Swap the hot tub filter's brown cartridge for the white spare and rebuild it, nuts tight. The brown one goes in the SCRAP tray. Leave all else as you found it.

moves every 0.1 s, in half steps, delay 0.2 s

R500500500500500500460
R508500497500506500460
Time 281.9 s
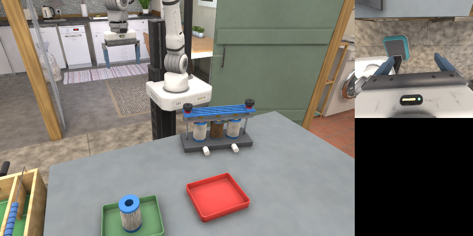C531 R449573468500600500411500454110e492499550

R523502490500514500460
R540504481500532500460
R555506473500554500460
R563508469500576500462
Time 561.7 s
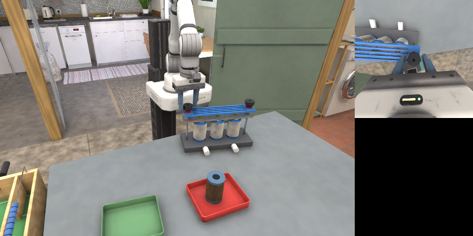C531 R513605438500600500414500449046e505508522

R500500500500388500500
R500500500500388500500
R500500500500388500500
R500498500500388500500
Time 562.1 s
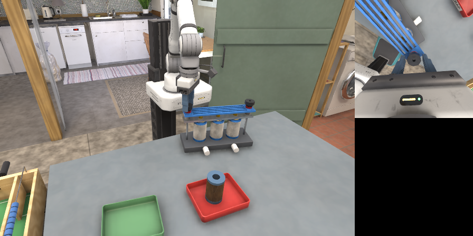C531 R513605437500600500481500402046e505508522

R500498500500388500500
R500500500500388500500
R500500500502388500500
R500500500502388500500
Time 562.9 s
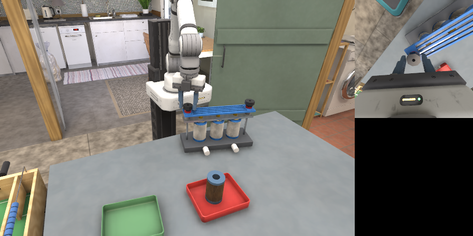C531 R513605438500600500598500478035e505508522

R500500500500508500500
R500500500500544500500
R500500500498582500500
R500500500498602500500
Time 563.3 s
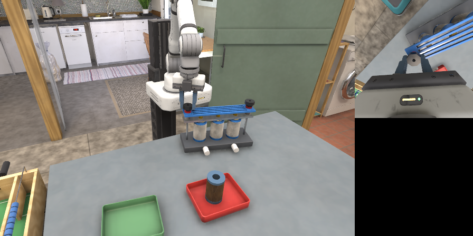C531 R513605438500600500594500467034e505508522

R500500500498604500500
R500500500498604500500
R500500500498606500500
R498500500498606502500
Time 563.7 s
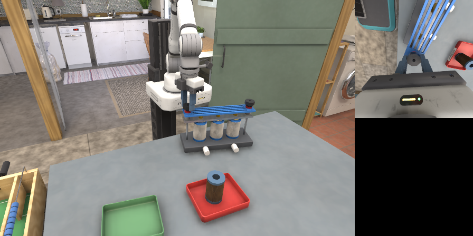C531 R513605438500600500545500411034e505508522

R498500500498604502500
R498500500498604502500
R498500500498604502500
R498500500500604502500
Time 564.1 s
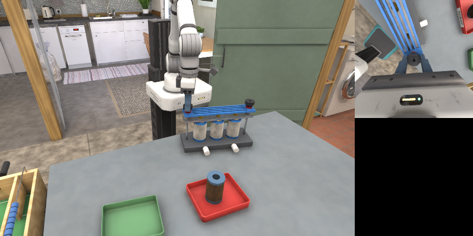C531 R514605437501600500468501405034e505508522

R498500500500606502500
R500500502500606502500
R500500502500604502500
R500500502500604502500
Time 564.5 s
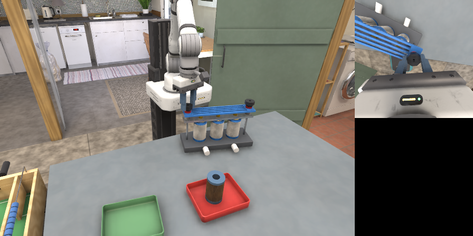C531 R513605437501600500410501456034e505508522

R500500502500606502500
R500500502500606502500
R500500502502606502500
R500500502502606502500
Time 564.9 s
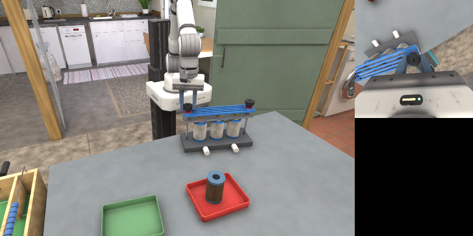C531 R513605437501600500405501532034e505508522

R500500502502598502500
R500500502502562502500
R500500502502524502500
hold
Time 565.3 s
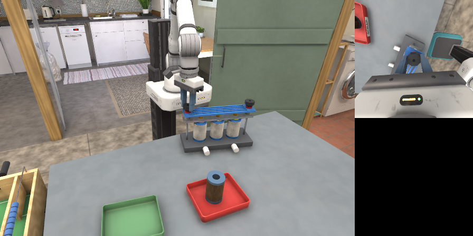C531 R513605437501600500443501582034e505508522

hold
R500500500502506500518
hold
hold
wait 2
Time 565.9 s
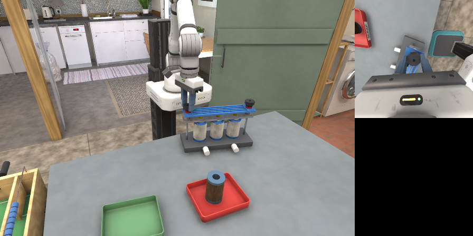C531 R513605438500600500444500583039e505508522

hold
R500496500
R500482502
R500464504
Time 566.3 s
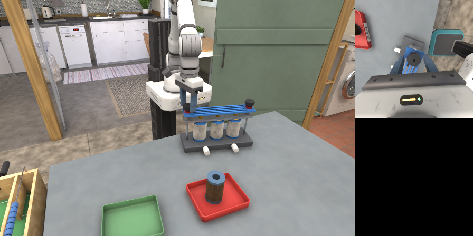C531 R513605437500600501445500584052e505508522

R499442510
R496426520
R493416534
R492414543500500500528
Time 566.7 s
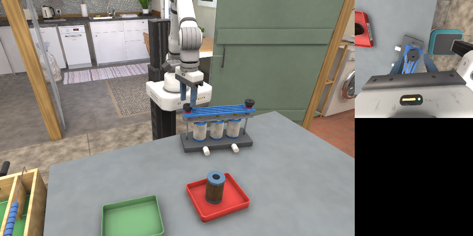C531 R513596439500600500445500584052e504505528

R494422548
R494438544
R493460534
R496480524
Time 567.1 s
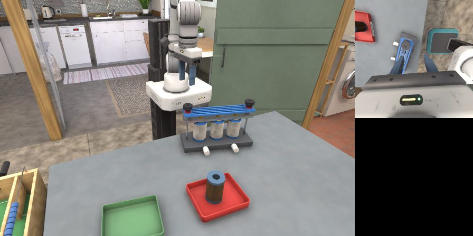C531 R512578448500600500445500584061e503501541

R499496512
R500504504
hold
R498502500
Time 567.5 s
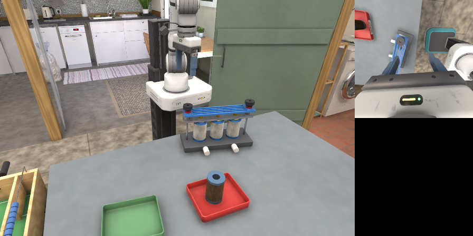C531 R511575452500600500445500584080e503500544

R500502500
hold
hold
hold
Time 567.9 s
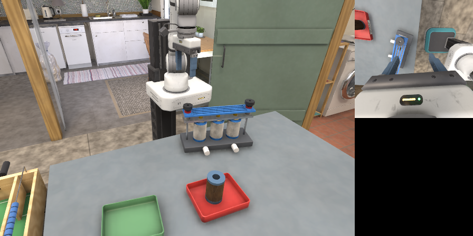C531 R511575452500600500445500584080e503500544

hold
hold
hold
hold
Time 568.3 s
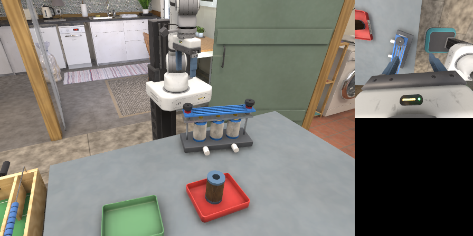C531 R511575452500600500445500584080e503500544

hold
hold
hold
hold
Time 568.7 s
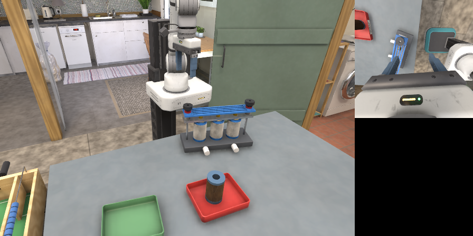C531 R511575452500600500445500584080e503500544

done
